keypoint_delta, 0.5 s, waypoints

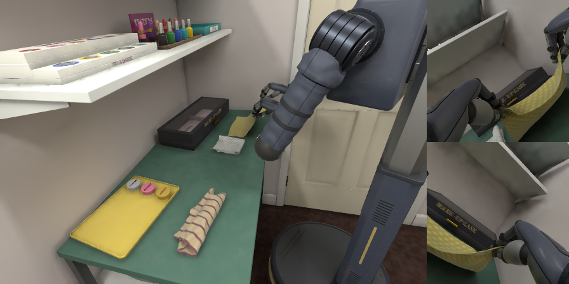R 246 432 1191, -67 72 21, -68 -70 22, 0, tips 14 45 125, 23 51 126, 3 50 126, -12 47 122, -28 49 109. L 184 432 998, -55 72 43, 57 70 -44, 0, tips 14 -38 126, 20 -51 126, 4 -49 125, -13 -47 122, -28 -49 110. Base. Camera 1021, -3 50 87, 100 6 0

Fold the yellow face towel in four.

R487461492499499499499499499t504527488i496482492m502491495r500500500l500500500 L473461494499500497499500497t504467486i499516493m500506497r500500500l500500500 B500500500
